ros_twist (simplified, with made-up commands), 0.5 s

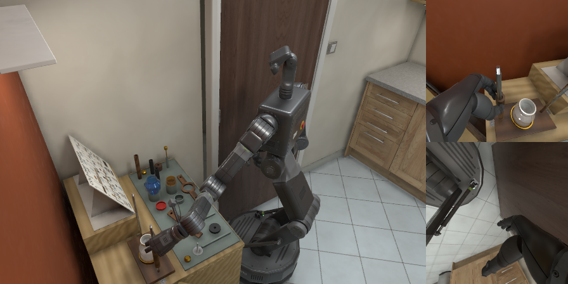R 91 -196 717, -81 -41 -42, 54 -26 -80, 96, tips 15 -12 123, 21 106 124, 4 106 125, -13 107 122, -28 104 102. L 170 791 1000, 52 -16 -84, -31 -95 -1, 15, tips 15 -31 124, 24 -62 125, 6 -61 125, -10 -43 56, -22 -41 51. Base. Camera -422 1314 2055, 42 -68 -59, -85 -53 0

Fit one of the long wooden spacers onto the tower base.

right_twist: {linear: {x: 0.000, y: 0.000, z: 0.000}, angular: {x: 0.00, y: 0.00, z: 0.00}}
right_gripper: {position: 0.096}
right_thumb: {thumb_x: 0.000, thumb_y: 0.000, thumb_z: 0.000}
right_index: {index_x: 0.000, index_y: 0.000, index_z: 0.000}
right_middle: {middle_x: 0.000, middle_y: 0.000, middle_z: 0.000}
right_ring: {ring_x: 0.000, ring_y: 0.000, ring_z: 0.000}
right_little: {little_x: 0.000, little_y: 0.000, little_z: 0.000}
left_twist: {linear: {x: 0.002, y: 0.000, z: -0.058}, angular: {x: 0.00, y: 0.00, z: 0.00}}
left_gripper: {position: 0.000}
left_thumb: {thumb_x: 0.000, thumb_y: 0.000, thumb_z: 0.000}
left_index: {index_x: 0.000, index_y: 0.000, index_z: 0.000}
left_middle: {middle_x: 0.000, middle_y: 0.000, middle_z: 0.000}
left_ring: {ring_x: 0.000, ring_y: 0.000, ring_z: 0.000}
left_little: {little_x: 0.000, little_y: 0.000, little_z: 0.000}
cmd_vel: {linear: {x: 0.000, y: 0.000}, angular: {z: 0.000}}
